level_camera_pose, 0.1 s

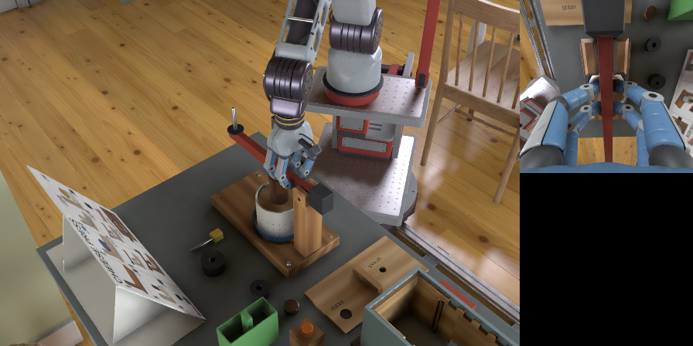R 20 869 919, 0 100 -1, -79 -1 -61, 9, tips 18 -12 145, 18 13 145, -18 13 145, -18 -12 145. Base. Camera 1087, -4 68 73, 100 5 0
R505717480500600499421499439009t500500500i500500500m500500500r500500500 B500500500

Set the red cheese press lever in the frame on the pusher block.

R505718480499600499421499439000t500528483i500459471m500460472r500539473
